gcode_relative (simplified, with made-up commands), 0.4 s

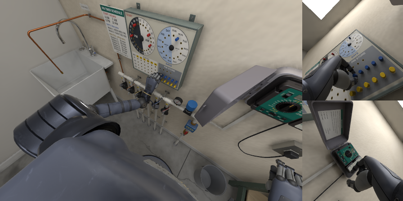R 384 -310 1084, 94 -13 -32, 35 31 88, 11, tips 15 28 125, 16 64 125, 6 44 75, -10 40 66, -21 39 60. L 571 293 1054, 100 -2 0, 0 0 -100, 2, tips 15 -33 124, 16 -58 126, 6 -43 74, -10 -41 66, -22 -39 59. Base. Head 36 55. Camera 108 42 1516, 46 34 -82, 59 -81 0

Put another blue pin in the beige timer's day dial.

T1 G91 G1 X0.0 Y0.0 Z0.0 A0.0 B0.0 C0.0 S10.5
T2 G91 G1 X-5.9 Y0.2 Z-0.1 A0.0 B0.0 C0.0 S0.1
T2 M100 (thumb) 1.2 -10.1 -3.2
T2 M100 (index) 1.3 7.8 -3.6
T2 M100 (middle) 0.3 0.1 -2.2
T2 M100 (ring) 0.0 0.0 -2.7
T2 M100 (little) 0.8 0.0 -3.1
